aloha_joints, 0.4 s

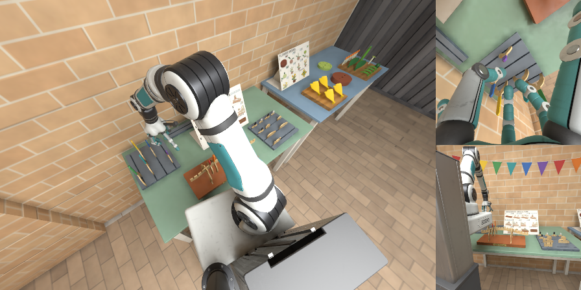R joints -24 31 98 0 51 -79, 567 223 252, 0 0 -100, -21 98 0, 23, tips 0 -20 146, 113 -37 129, 12 16 146, -11 16 147, -112 -36 129. Torso joints 759. Base. Camera 7 159 913, 51 -23 -83, -41 -91 0
[-0.411, 0.537, 1.715, 0.006, 0.891, -1.373, 0.14, 0.000, -0.020, 0.146, 0.113, -0.037, 0.129, 0.012, 0.016, 0.146, -0.011, 0.016, 0.147, -0.112, -0.036, 0.129, 0.759, 0.000, 0.000, 0.000]

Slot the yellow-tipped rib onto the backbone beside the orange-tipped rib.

[-0.508, 0.850, 1.252, 0.012, 1.034, -1.287, 0.15, 0.000, -0.019, 0.147, 0.113, -0.037, 0.129, 0.012, 0.016, 0.146, -0.011, 0.016, 0.147, -0.113, -0.036, 0.129, 0.759, 0.000, 0.000, 0.000]
